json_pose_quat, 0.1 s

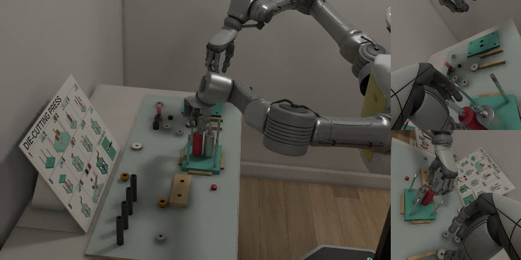R 595 -206 233, 1 0 -100, 64 77 0, 29, tips 15 28 135, 25 73 136, 7 74 135, -11 44 71. L 644 17 135, 3 -5 -100, -50 86 -6, 35, tips 14 -25 134, 26 -76 135, 7 -76 135, -11 -44 71. Base. Camera 561 1412 958, 6 -86 -51, -99 -10 5
{"right": {"position": [0.595, -0.206, 0.233], "rotation": [0.002, 0.338, 0.941, 0.002], "gripper": 0.029, "thumb": [0.015, 0.028, 0.135], "index": [0.025, 0.073, 0.136], "middle": [0.007, 0.074, 0.135], "ring": [-0.011, 0.044, 0.071]}, "left": {"position": [0.644, 0.017, 0.135], "rotation": [0.007, -0.261, 0.965, -0.028], "gripper": 0.035, "thumb": [0.014, -0.025, 0.134], "index": [0.026, -0.076, 0.135], "middle": [0.007, -0.076, 0.135], "ring": [-0.011, -0.044, 0.071]}, "base": [0.000, 0.000, 0.000]}

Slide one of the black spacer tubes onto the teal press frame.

{"right": {"thumb": [0.014, 0.028, 0.135], "middle": [0.007, 0.073, 0.135]}, "left": {"position": [0.643, 0.016, 0.157], "rotation": [0.007, -0.261, 0.965, -0.026], "index": [0.025, -0.076, 0.135]}}
